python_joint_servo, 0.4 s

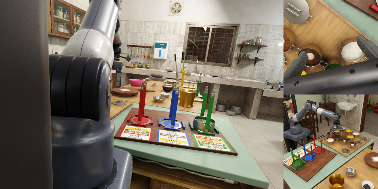R joints -7 57 41 0 81 58, 674 72 169, 0 0 -100, -78 -62 0, 110. Torso joints 497. Base. Camera -231 -127 316, 98 3 -22, 5 -99 9
arm.servo_j([-0.115, 1.000, 0.723, 0.002, 1.421, 1.011])
arm.gripper.move(0.110)
torso.move(0.497)
base.move(0.000, 0.000, 0.000)

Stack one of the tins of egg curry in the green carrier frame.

arm.servo_j([-0.242, 1.194, 0.488, -0.001, 1.456, 1.162])
